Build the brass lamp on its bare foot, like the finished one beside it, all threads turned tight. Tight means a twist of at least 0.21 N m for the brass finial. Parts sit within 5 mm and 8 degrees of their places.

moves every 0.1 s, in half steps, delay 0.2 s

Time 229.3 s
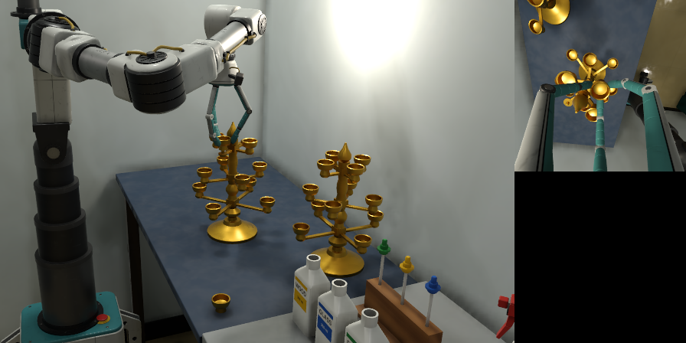C521 R481614593500600500400500498032t500477699i520511699m481511699e454559512

Rt500499500i501500500m499501500
Rt500498500i501501500m499501500
Rt500498500i502501500m498501500
Rt500494500i505503500m495503500
Rt500493500i507504500m493504500
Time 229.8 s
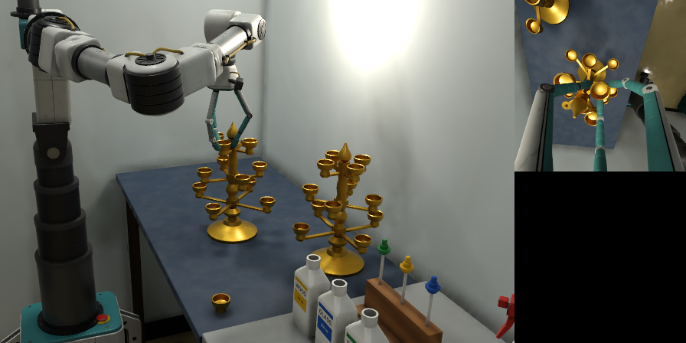C521 R481616593500600500400500498036t500475699i521513699m479512699e453560511

hold
hold
Rt500499501m499501501
hold
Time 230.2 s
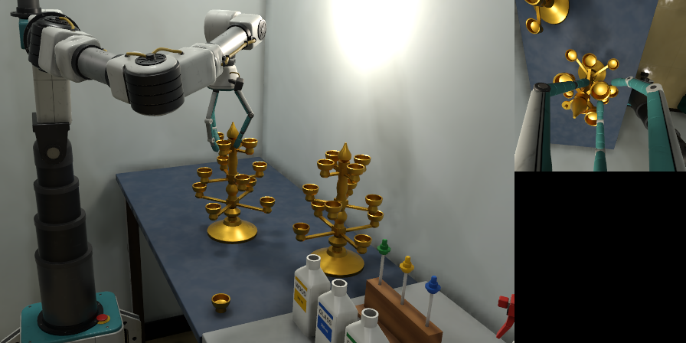C521 R481616593500600500400500498052t500468699i528516699m472516699e453560511

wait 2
R496472501t500499500
R492450491500498500500
R475444459500488500500
R461460418500478500500
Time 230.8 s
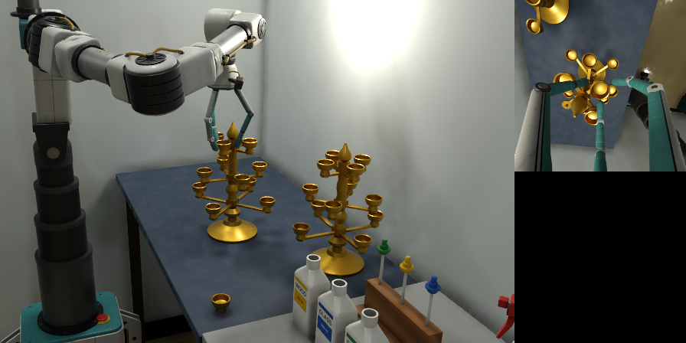C521 R481614593500600500400500498054t500466700i529517699m471517700e453559511

R454492382500470500500
R460524361500466500500
R471552357500462500500
R484572358498462501500
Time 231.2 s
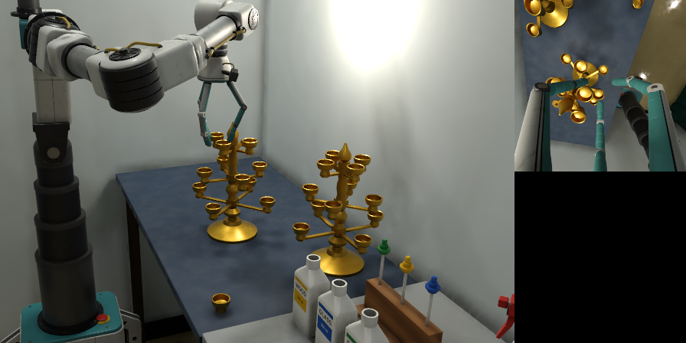C521 R476609580500600500401500487055t500466700i529517699m471517700e445556503

R493584361497462499500
R500592364497462499500
R506598370499460498500e393472465
R511604374499460498500e414476475
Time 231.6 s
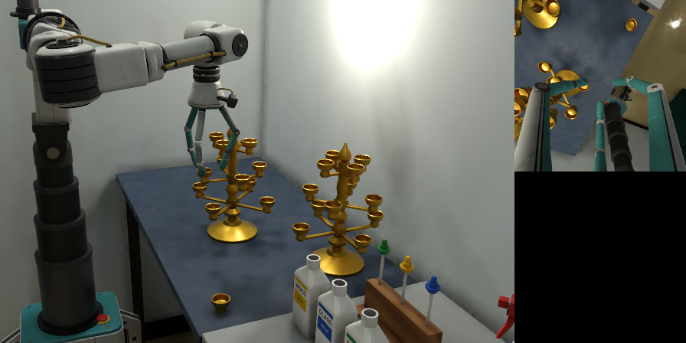C521 R474621558500600500406500467055t500466700i529517699m471517700e421551489

R514608379500462500500
R518614381499462498500
R524616387499462498500
R526620390499462498500
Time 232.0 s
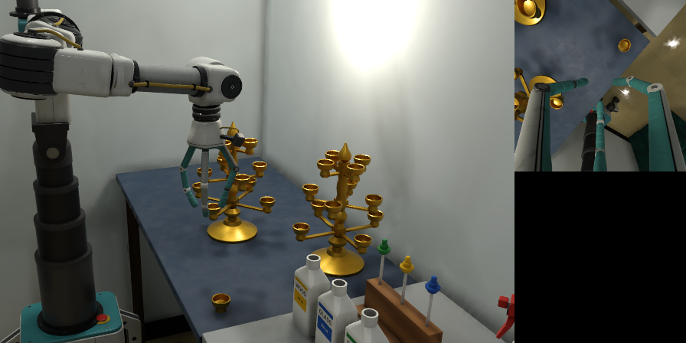C521 R476638538499600500415500448055t500466700i529517699m471517700e408547485

R531622398499462498500
R534620406499462498500
R532604422499468498500
R526582440499474498500
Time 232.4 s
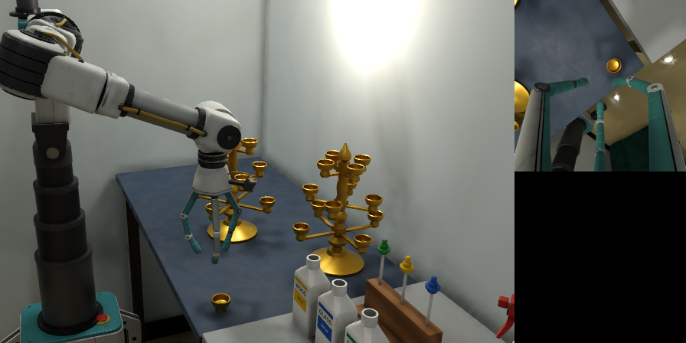C521 R480657521499600501427500432055t500466700i529517699m471517700e407547485

R515550464499484498500
R508526483
R501508494
hold
